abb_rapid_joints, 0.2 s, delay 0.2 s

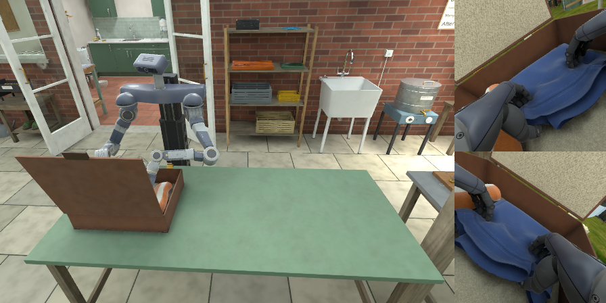R joints 73 34 -82 107 37 -63 13, 496 -194 827, 8 19 -98, 98 17 11, 58, tips 15 12 124, 21 87 125, 4 84 125, -13 82 122, -28 85 109. L joints 26 53 -91 100 16 -69 73, 493 -25 826, 9 -19 -98, -98 14 -12, 56, tips 15 -12 124, 21 -83 125, 4 -83 125, -12 -82 121, -27 -84 109. Torso joints 535. Base. Camera 1488 544 1744, -85 -8 -52, -8 100 -2
T_ROB_R: MoveAbsJ [72.9,34.3,-82.0,106.7,37.0,-63.5,13.0], vmax, fine, tool0;
T_ROB_R: g_MoveTo 58.4;
T_ROB_R: Set_thumb [14.7,12.1,124.1];
T_ROB_R: Set_index [20.5,86.7,125.0];
T_ROB_R: Set_middle [4.0,84.3,125.5];
T_ROB_R: Set_ring [-12.5,82.4,121.9];
T_ROB_R: Set_little [-27.7,84.5,109.4];
T_ROB_L: MoveAbsJ [25.9,53.1,-90.8,99.6,16.3,-69.0,72.6], vmax, fine, tool0;
T_ROB_L: g_MoveTo 55.5;
T_ROB_L: Set_thumb [14.7,-12.2,124.0];
T_ROB_L: Set_index [21.0,-82.6,125.4];
T_ROB_L: Set_middle [4.0,-82.9,125.1];
T_ROB_L: Set_ring [-12.5,-81.7,121.3];
T_ROB_L: Set_little [-27.4,-84.4,109.4];
Set_torso [535.2];
Set_base [0.0,0.0,0.0];

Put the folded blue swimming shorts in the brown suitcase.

T_ROB_R: MoveAbsJ [74.1,33.9,-82.6,107.4,37.3,-64.2,12.7], vmax, fine, tool0;
T_ROB_R: g_MoveTo 69.7;
T_ROB_R: Set_thumb [14.7,5.1,124.1];
T_ROB_R: Set_index [21.2,93.1,125.2];
T_ROB_R: Set_middle [4.0,89.3,125.3];
T_ROB_R: Set_ring [-12.6,89.8,121.9];
T_ROB_R: Set_little [-26.8,88.4,109.4];
T_ROB_L: MoveAbsJ [26.2,53.4,-91.7,100.4,16.6,-69.6,73.5], vmax, fine, tool0;
T_ROB_L: g_MoveTo 67.7;
T_ROB_L: Set_thumb [14.7,-6.1,124.0];
T_ROB_L: Set_index [21.0,-90.0,125.3];
T_ROB_L: Set_middle [4.0,-86.9,125.1];
T_ROB_L: Set_ring [-12.5,-88.0,121.3];
T_ROB_L: Set_little [-27.4,-89.6,109.4];
Set_base [0.1,0.0,0.0];
